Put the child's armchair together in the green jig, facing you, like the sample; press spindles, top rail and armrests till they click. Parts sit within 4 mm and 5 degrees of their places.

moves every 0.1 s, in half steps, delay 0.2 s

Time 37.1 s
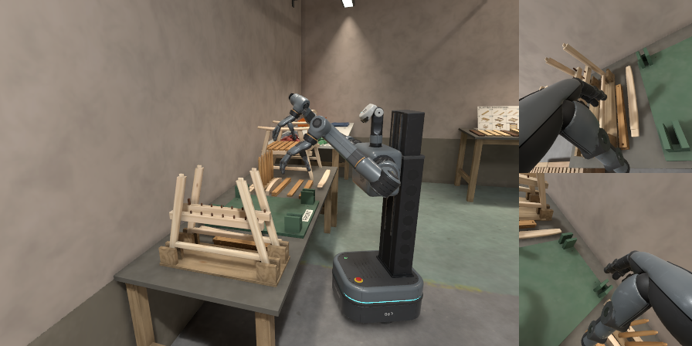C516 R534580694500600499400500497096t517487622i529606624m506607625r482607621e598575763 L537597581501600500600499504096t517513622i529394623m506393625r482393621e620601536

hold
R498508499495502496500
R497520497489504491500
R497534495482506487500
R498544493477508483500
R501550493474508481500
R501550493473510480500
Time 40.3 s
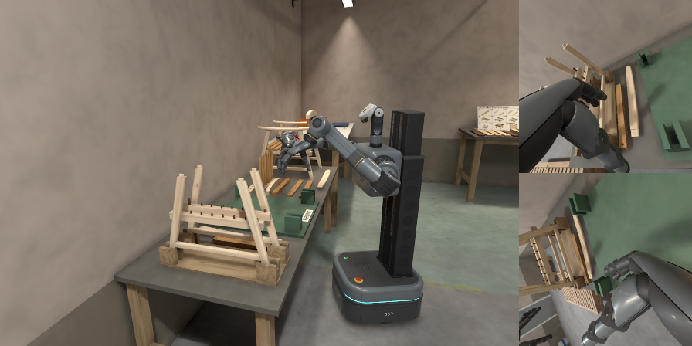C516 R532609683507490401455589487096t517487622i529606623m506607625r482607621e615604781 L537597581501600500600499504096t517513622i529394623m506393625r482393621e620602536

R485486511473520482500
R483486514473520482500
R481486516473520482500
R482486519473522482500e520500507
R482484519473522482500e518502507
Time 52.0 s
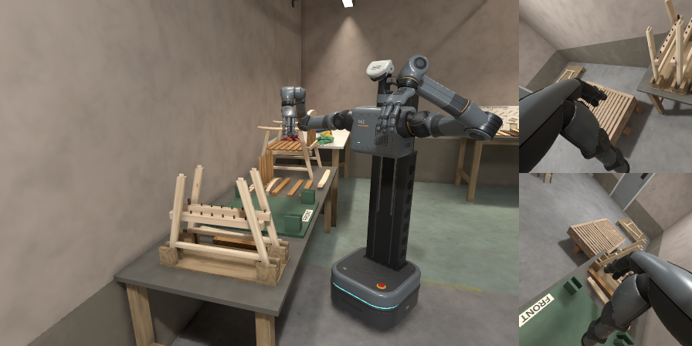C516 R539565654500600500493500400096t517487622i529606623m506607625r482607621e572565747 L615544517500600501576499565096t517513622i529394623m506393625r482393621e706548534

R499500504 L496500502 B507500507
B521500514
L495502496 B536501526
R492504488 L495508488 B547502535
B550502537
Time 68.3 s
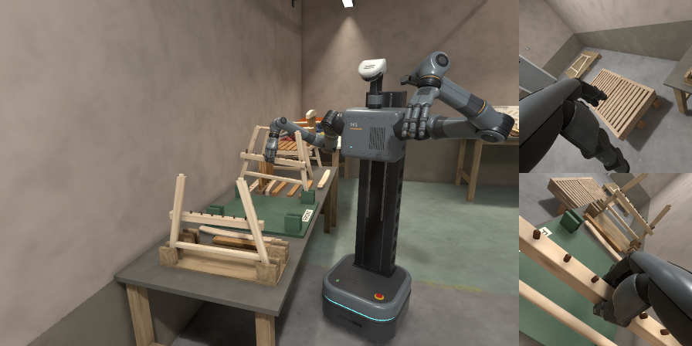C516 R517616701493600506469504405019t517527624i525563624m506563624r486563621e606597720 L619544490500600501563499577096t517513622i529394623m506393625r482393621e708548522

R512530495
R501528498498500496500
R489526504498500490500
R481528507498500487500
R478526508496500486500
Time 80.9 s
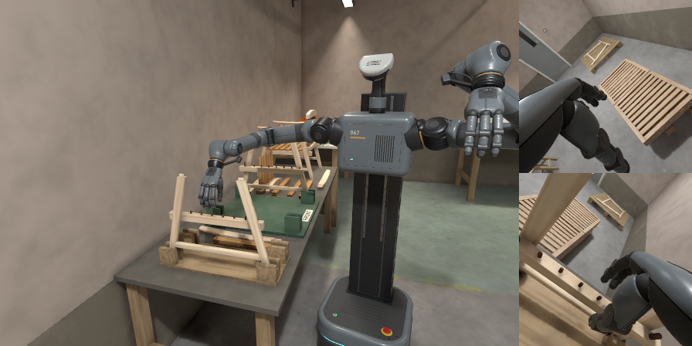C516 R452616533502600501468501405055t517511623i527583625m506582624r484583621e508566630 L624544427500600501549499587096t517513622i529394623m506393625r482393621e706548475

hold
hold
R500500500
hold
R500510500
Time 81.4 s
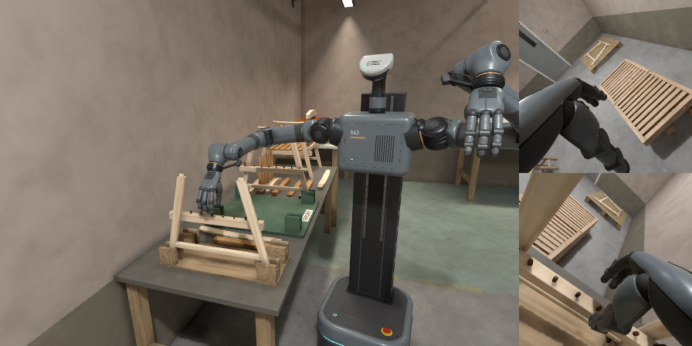C516 R452618529502600500466501406055t517511623i527583625m506582624r484583621e506566627 L624544428500600501549499587096t517513622i529394623m506393625r482393621e706548475

R499528502
R497544503503500500500
R499552502
R500552500
R500550500
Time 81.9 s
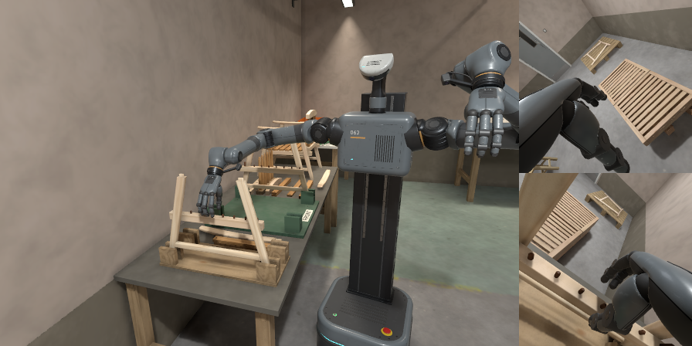C516 R451623530502600501466502406055t517511623i527583625m506582624r484583621e506568627 L624544428500600501549499587096t517513622i529394623m506393625r482393621e706548474

R500534500
R500516500
hold
hold
hold
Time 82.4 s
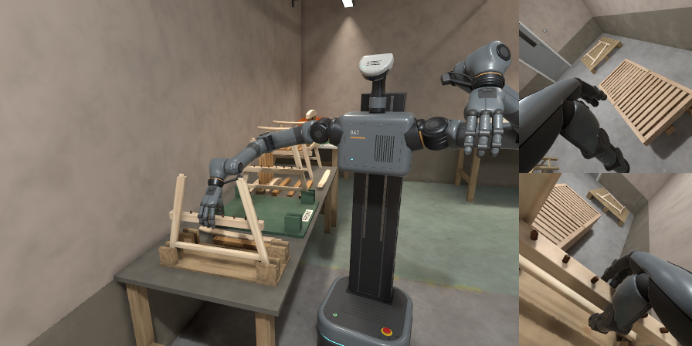C516 R451634529502600502467502406055t517511623i527583625m506582624r484583621e507573625 L624544427500600501549499587096t517513622i529394623m506393625r482393621e706548475

hold
Rt500505500i500497500m500497500r500497500
Rt500507500i500495500m500495500r500495500
hold
Rt500505500i500495500m500495500r500495500
Ri500495500m500495500r500495500
Rt500503500i500495500m500495500r500495500
Rt500503500i499495500m500495500r500495500
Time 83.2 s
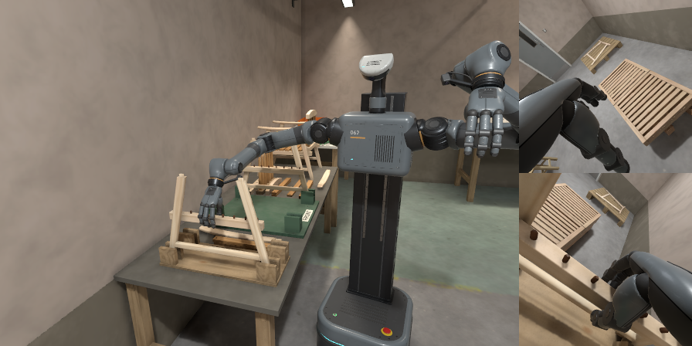C516 R451634529502600502466502406044t517517623i526578625m506577624r485578621e507573625 L624544427500600501549499587096t517513622i529394623m506393625r482393621e706548475

Ri499495500m500495500r500495500
Rt500503500i499494500m500495500r500495500
Rt499503500i499494500m500495500r500495500
Rt499503500i499494500m500495500r500495500
Rt500503500i499494500m500495500r500495500
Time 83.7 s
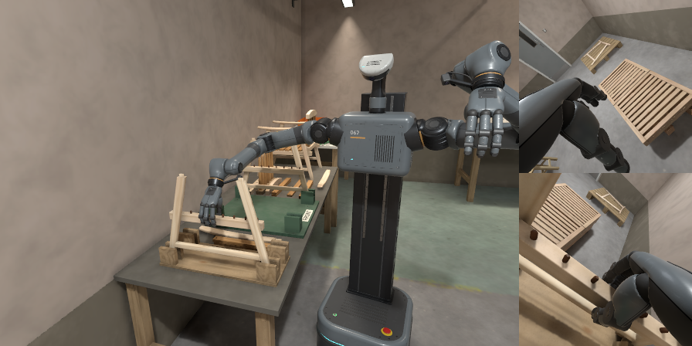C516 R451634529502600502466502406032t517521623i526570625m506570624r485570621e507573625 L624544427500600501549499587096t517513622i529394623m506393625r482393621e706548475

Rt500504500i499494500m500495500r500495500
Rt500499500i500498499m500495500r500495500
Rt500501500i500498499m500499500r501494500
Rt502519495i499489496m500496498r500495499
Rt504537486i498480492m500492495r500495498
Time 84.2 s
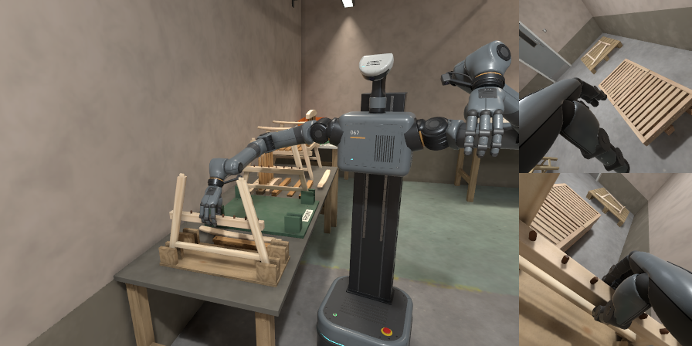C516 R451633529502600502466502406023t517523624i525563625m506563625r486563621e507573625 L624544427500600501549499587096t517513622i529394623m506393625r482393621e706548475

Rt507548477i498473488m500487494r501492497
R500496500
R500478500i498473488m500487495r501492497
R500452500t507546477i498472487m500487494
R500422500
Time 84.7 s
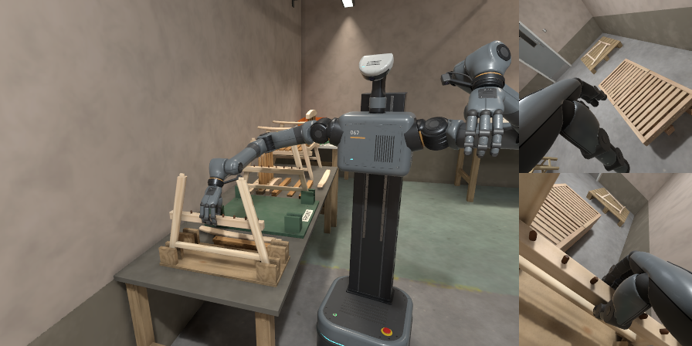C516 R451633529502600502467502406019t516526623i525561625m506562624r486562622e507573625 L624544427500600501549499587096t517513622i529394623m506393625r482393621e706548474

R503400500
R503400500
R503414503e498464506
R504436508e502474510
R506450515e507488514
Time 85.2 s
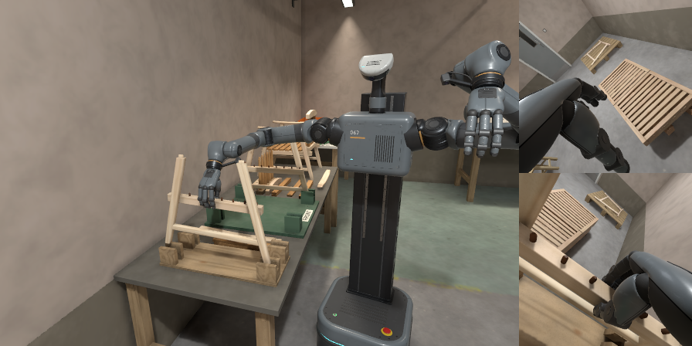C516 R451614530502600501466502406019t517526623i525562625m506562624r486561621e506566627 L624544427500600501549499587096t517513622i529394623m506393625r482393621e706548474

R511464530e515504523
R518468550499500502500e526516538
R523468572500500503500e538526551
R527464586e547532556
R531464594500500503500e556532558
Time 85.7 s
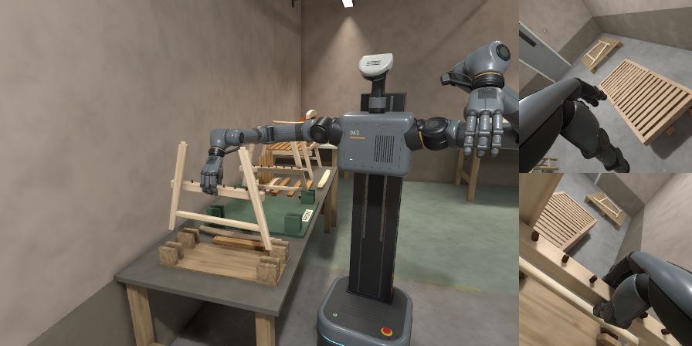C516 R454603538501600501466502406019t517526623i525562625m506562624r486561621e509564632 L623544427500600501549499587096t517513622i529394623m506393625r482393621e706548475

R531466597
R533466601503500503500
R534468599503500503500
R534470599
R534472599500500503500e567524536
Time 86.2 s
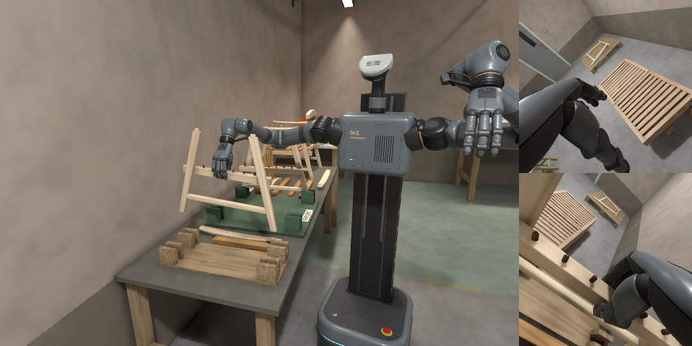C516 R462595563498600502466501406019t517526623i525562625m506562624r486561621e524573647 L623544427500600501549499587096t517513622i529394623m506393625r482393621e706548474

R535476601e569522532
R538480600503500503500e568518528
R538490600503500503500e573520525
R540500599502498504500e569540508
R540514599e571556497
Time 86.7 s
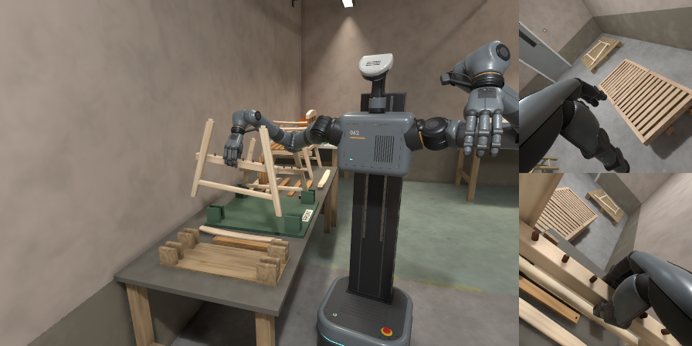C516 R471589590495600503466501406019t517526623i525562625m506562624r486561621e543580656 L624544428500600501549499587096t517513622i529394623m506393625r482393621e706548474

R541526595500500503500
R539532588
R538534582502500501500
R533532570502500501500
R526524553500500503500
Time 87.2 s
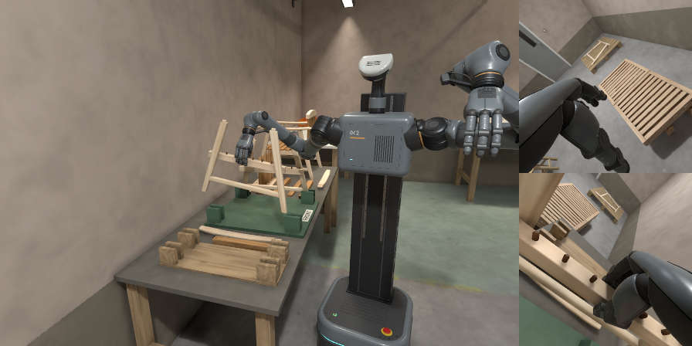C516 R481596615492600503466500406019t517526623i525562625m506562624r486561621e563591656 L624544428500600501549499587096t517513622i529394623m506393625r482393621e706548474

R514512530
hold
R501496498
hold
hold
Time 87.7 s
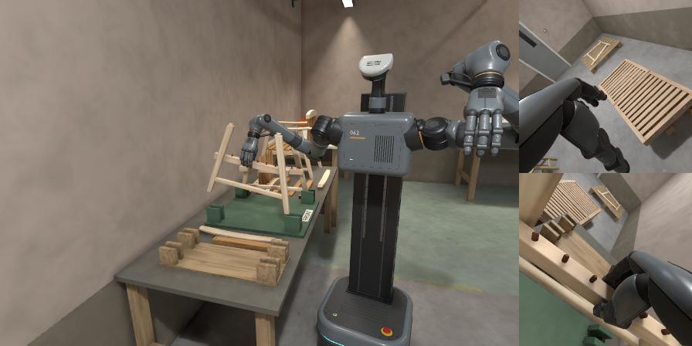C516 R486601625490599503466500406019t517526623i525562625m506562624r486561621e573593655 L624544428500600501549499587096t517513622i529394623m506393625r482393621e706548474

hold
hold
hold
R503492497
hold
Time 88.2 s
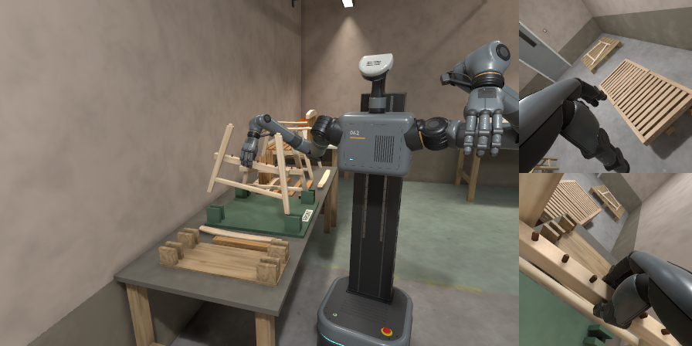C516 R486601625491600503466500406019t517526623i525562625m506562624r486561621e573593655 L624544428500600501549499587096t517513622i529394623m506393625r482393621e706548474

R503494500
hold
R502494501498498499500
R501490498496496499500
R501488498494494498500
R503488500495494496500t505545477
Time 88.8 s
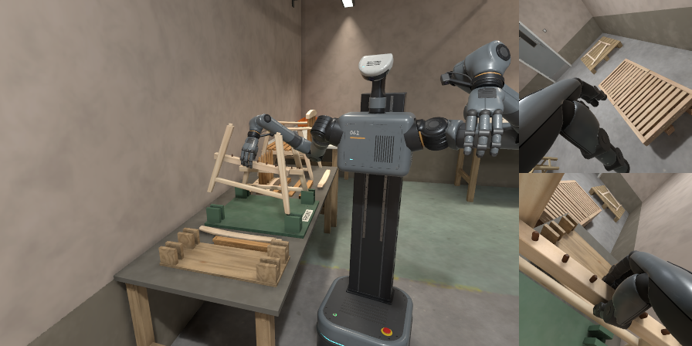C516 R486601625491600503467500406019t517526623i525562625m506562624r486561621e573593655 L624544428500600501549499587096t517513622i529394623m506393625r482393621e706548474

R503490500495496496500
R501492498
hold
hold
hold
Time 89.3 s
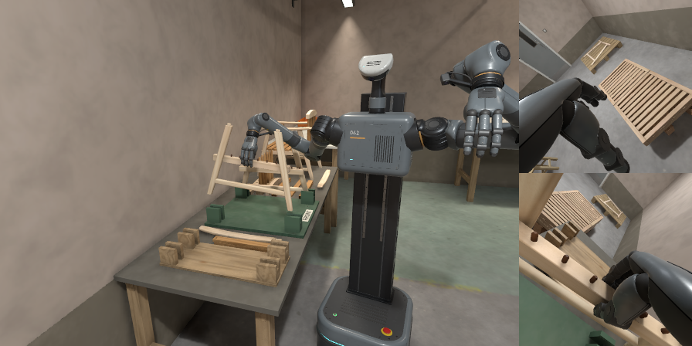C516 R486600625494600499470497404019t516526623i525562625m506562624r486562621e571593656 L624544428500600501549499587096t517513622i529394623m506393625r482393621e706548474

R504510498500502503500
R505526497
R505532497
R504532498
R506532500
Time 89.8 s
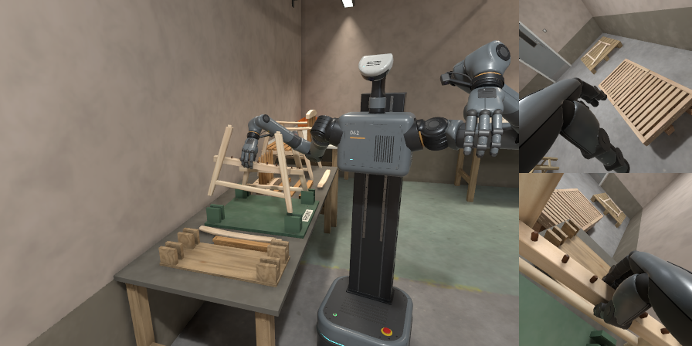C516 R486603624493600500470497405019t516526623i525562625m506562624r486562621e573594655 L624544428500600501549499587096t517513622i529394623m506393625r482393621e706548474

R507532498
R511530496
R515530494
R515530494
R515528494
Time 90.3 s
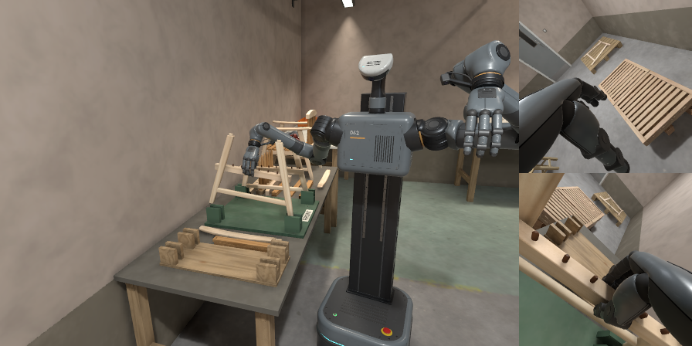C516 R488613624493600499470497405019t516526623i525562625m506562624r486562621e577598652 L624544428500600501549499587096t517513622i529394623m506393625r482393621e706548474

R515528494
R512530495
R500530500498500496500
R489526504496500492500
R481526507496500489500
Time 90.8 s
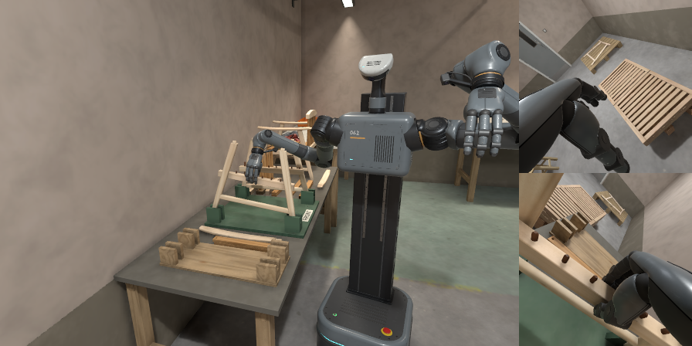C516 R491623622493600499470497405019t516526623i525562625m506562624r486562621e583601648 L624544428500600501549499587096t517513622i529394623m506393625r482393621e706548474

R478526508495500488500
R478524508495500488500
R482520506496500489500
R490508502
R497504500
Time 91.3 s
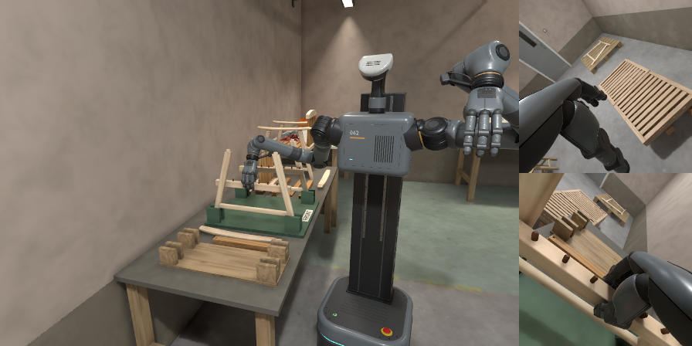C516 R486631624503600496469497405019t516526623i525562625m506562624r486562621e576601649 L623544428500600501549499587096t517513622i529394623m506393625r482393621e706548474

hold
hold
R497498500
hold
hold
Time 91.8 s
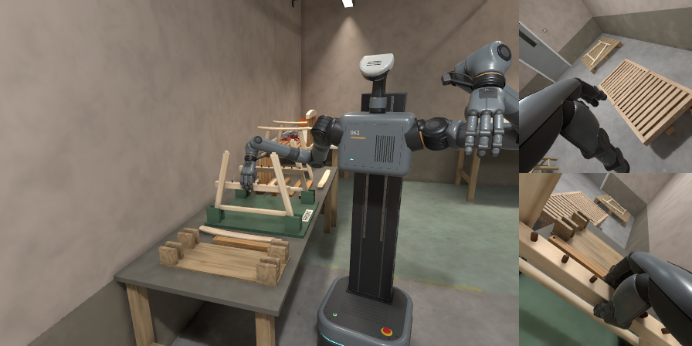C516 R486631624505600495469497405019t516526623i525562625m506562624r486561621e573601649 L624544427500600501549499587096t517513622i529394623m506393625r482393621e706548474

hold
R500496500
hold
hold
hold
R500496500
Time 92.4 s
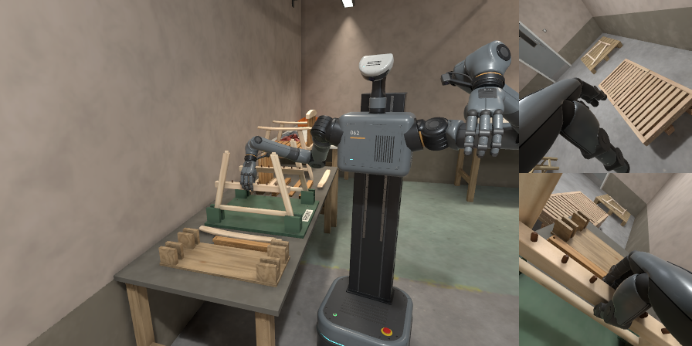C516 R486631624505600495469497405019t516526623i525562625m506562624r486561621e574601649 L624544427500600501549499587096t517513622i529394623m506393625r482393621e706548474

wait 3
R500500500t505538484i498476490m500489496r500493497
R500504500t502515496i499491497m500496498r500497499
R497508500t500499500i500501500m500501500r500501500
Rt500499500i500501500m500501500r500501500
Rt499499500i500502500m500502500r500502500
Rt500499500i500502500m500502500r500503500
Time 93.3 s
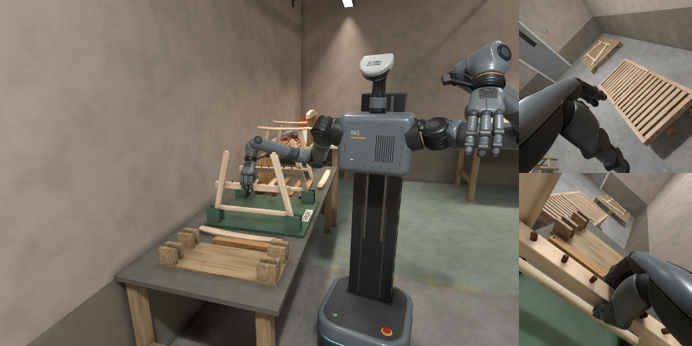C516 R486632624505600495469497405022t517524623i525563625m506563624r486562621e574601649 L624544427500600501549499587096t517513622i529394623m506393625r482393621e706548474

R500502500t500497500i501506500m500505500r499506500
Rt500492500i501511500m500510500r499511500
Rt500491500i501512499m500512500r499512500
Rt500495500
hold
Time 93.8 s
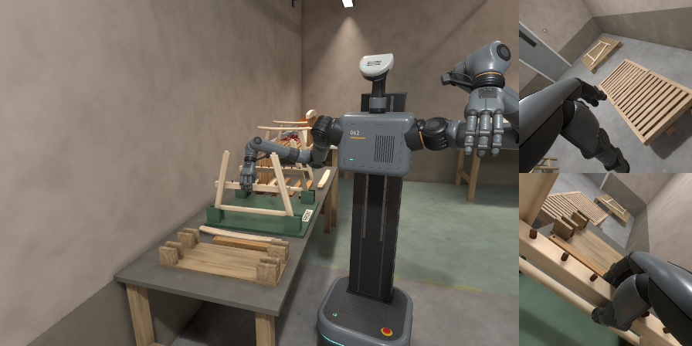C516 R485632624505600495469497405036t516519623i526572625m506571625r485571621e573602649 L624544427500600501549499587096t517513622i529394623m506393625r482393621e706548474

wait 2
Rt500501500
R500496500
R500478500
R502458501
R503444500
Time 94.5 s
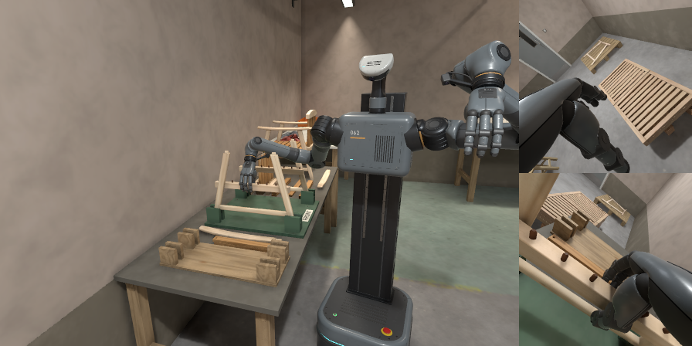C516 R485632624505600495469497405045t517516623i526578624m506577625r485577621e573601649 L624544427500600501549499587096t517513622i529394623m506393625r482393621e706548474

R503440500
R502446513502506501500
R504458529502512501500
R508468546500520500500
R509470560500526500500
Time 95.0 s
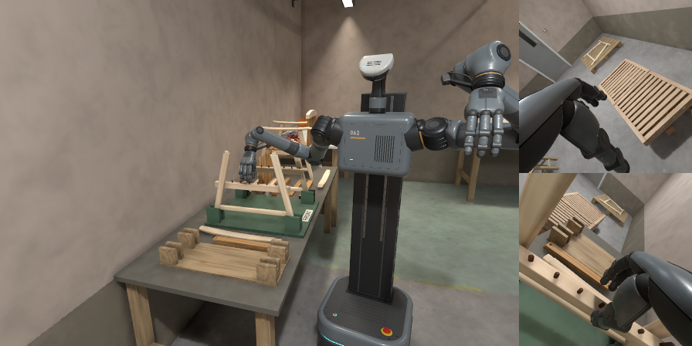C516 R486618626504600496466497406045t517516623i526578624m506577625r485577621e572598652 L624544427500600501549499587096t517513622i529394623m506393625r482393621e706548474

R510470574502530501500
R510470584503534500500
R508470590501536498500
R506468592500536500500
R508468593502536501500
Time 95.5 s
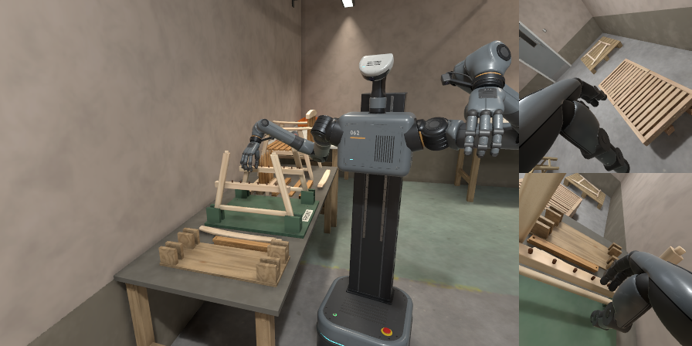C516 R488609645503600496442498418045t517516623i526578624m506577625r485577621e578594654 L624544427500600501549499587096t517513622i529394623m506393625r482393621e706548474

R508468590502534501500e497502500
R506474576503528500500e490508497
R505482559503522500500
R503488534503514500500
R501496511
